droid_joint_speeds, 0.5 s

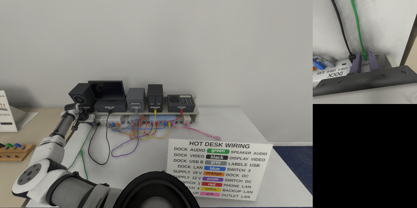R joints -81 80 92 65 -85 -71 15, 720 471 29, 24 1 -97, 0 100 1, 21. Torso joints 674. Base. Head 0 43. Camera 253 0 671, 73 0 -68, 0 -100 0

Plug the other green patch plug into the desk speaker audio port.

[0.05, 0.29, 0.45, -0.01, -0.47, 0.29, 0.02, 0.81, 0.000, 0.000, 0.000, 0.000, 0.00, 0.00]
